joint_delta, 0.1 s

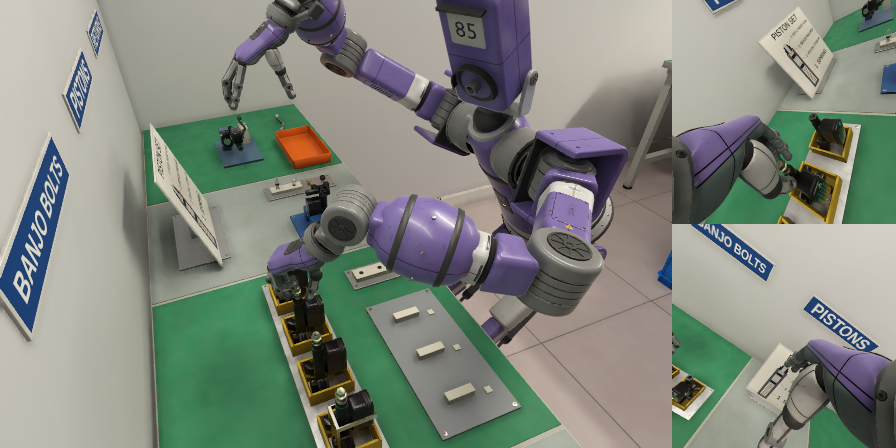R joints 156 27 -70 73 -101 104 -137, 586 -120 1182, 0 0 -100, 100 0 0, 96, tips 15 -12 123, 21 106 124, 4 106 125, -13 107 122. L joints 134 49 -85 89 94 -65 2, 622 175 934, -1 0 -100, -79 62 1, 22, tips 15 -29 125, 24 -66 125, 6 -66 125, -10 -41 60. Torso joints 272. Base. Camera 733 726 1491, -26 -76 -59, -94 35 -4

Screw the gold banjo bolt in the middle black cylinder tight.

L536492458582328455869499t500501500i499501500m500500500r500501505 B500500500
